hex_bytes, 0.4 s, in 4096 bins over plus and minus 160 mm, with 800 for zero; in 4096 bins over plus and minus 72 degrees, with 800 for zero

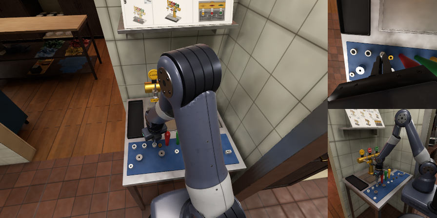R -50 677 412, -8 98 16, 88 0 47, 6. Base. Head -8 47. Camera 756, 0 74 68, 100 0 0

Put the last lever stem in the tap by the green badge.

8E19F854C7F27FF86BF77800800800800800
